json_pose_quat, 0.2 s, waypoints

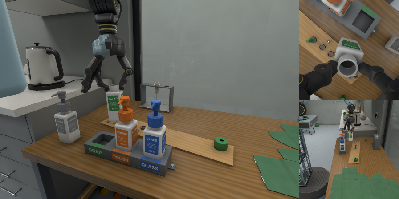R 597 125 211, -5 -6 -100, -50 87 -2, 34, tips 0 -30 175, 30 96 175, 0 27 178, -30 99 175. Base. Camera 130 -193 339, 89 33 -32, 35 -94 0
{"arm": {"position": [0.597, 0.125, 0.211], "rotation": [0.032, 0.259, -0.965, 0.020], "gripper": 0.034, "thumb": [0.000, -0.030, 0.175], "index": [0.030, 0.096, 0.175], "middle": [0.000, 0.027, 0.178], "ring": [-0.030, 0.099, 0.175]}, "base": [0.000, 0.000, 0.000]}

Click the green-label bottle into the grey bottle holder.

{"arm": {"position": [0.534, 0.125, 0.210], "rotation": [0.022, 0.241, -0.970, 0.013], "gripper": 0.020, "thumb": [0.000, -0.013, 0.169], "index": [0.030, 0.095, 0.176], "middle": [0.000, -0.002, 0.167]}}
